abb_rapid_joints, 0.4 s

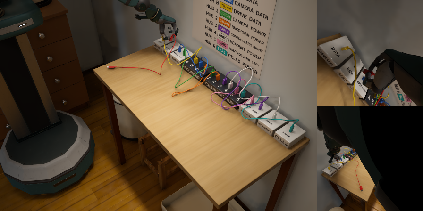R joints -65 76 49 12 -35, 395 704 93, 39 1 -92, -4 100 0, 2, tips 19 34 107, 18 57 108, 6 45 63. Torso joints 699. Base. Camera 1484 -60 897, -62 38 -68, 56 83 -5
MoveAbsJ [-65.1,76.1,49.4,12.0,-35.2], vmax, fine, tool0;
g_MoveTo 2.4;
Set_thumb [19.2,34.0,106.8];
Set_index [18.5,57.4,108.1];
Set_middle [6.5,45.5,62.6];
Set_torso [698.6];
Set_base [0.0,0.0,0.0];

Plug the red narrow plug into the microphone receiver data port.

MoveAbsJ [-65.6,83.5,40.0,13.0,-36.3], vmax, fine, tool0;
g_MoveTo 0.0;
Set_thumb [19.2,47.6,99.4];
Set_index [20.8,44.4,99.7];
Set_middle [6.5,45.5,62.5];
